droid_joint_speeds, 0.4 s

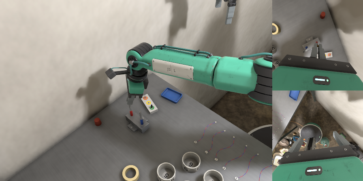R joints -27 133 43 124 -54 76 -125, 436 -249 299, 0 0 -100, 0 -100 0, 110. L joints 97 -6 -116 38 104 -67 46, 823 -29 123, 29 1 -96, 4 -100 0, 5. Torso joints 641. Camera 764 568 818, 3 -68 -73, -99 7 -11

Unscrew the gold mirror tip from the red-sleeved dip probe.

[0.00, 0.01, 0.00, 0.00, 0.01, 0.00, 0.00, 0.00, -0.09, -0.26, -0.05, -0.45, -0.06, -0.30, 0.89, 1.00, -0.002]
